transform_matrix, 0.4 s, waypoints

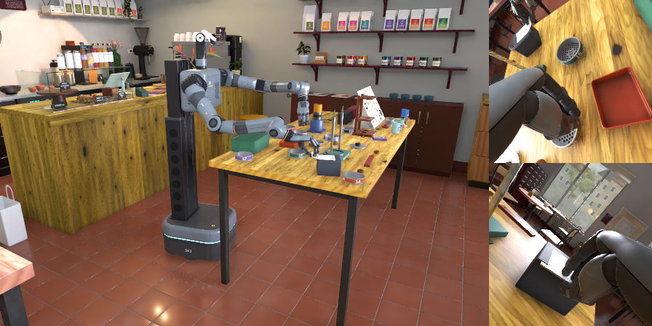R 796 -387 92, 49 6 -87, 86 11 49, 8, tips 17 34 123, 25 58 125, 6 59 124, -13 53 121. L 668 79 134, 2 21 -98, -24 95 20, 0, tips 16 -40 123, 24 -51 124, 6 -51 124, -13 -52 121. Base. Camera 968 -2116 615, -27 91 -32, 96 29 0
right matrix: -0.125 0.862 0.492 0.796 0.992 0.112 0.056 -0.387 -0.007 0.495 -0.869 0.092; gripper: 0.008; thumb: 0.017 0.034 0.123; index: 0.025 0.058 0.125; middle: 0.006 0.059 0.124; ring: -0.013 0.053 0.121
left matrix: -0.971 -0.240 0.016 0.668 -0.232 0.951 0.206 0.079 -0.064 0.196 -0.978 0.134; gripper: 0.000; thumb: 0.016 -0.040 0.123; index: 0.024 -0.051 0.124; middle: 0.006 -0.051 0.124; ring: -0.013 -0.052 0.121
base: 0.000 0.000 0.000

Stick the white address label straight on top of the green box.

right matrix: -0.125 0.862 0.491 0.797 0.992 0.112 0.056 -0.387 -0.006 0.494 -0.869 0.102; gripper: 0.001; thumb: 0.017 0.035 0.124; index: 0.024 0.053 0.124; middle: 0.006 0.052 0.124; ring: -0.013 0.051 0.121
left thumb: 0.017 -0.043 0.123; index: 0.024 -0.049 0.123; ring: -0.013 -0.051 0.121
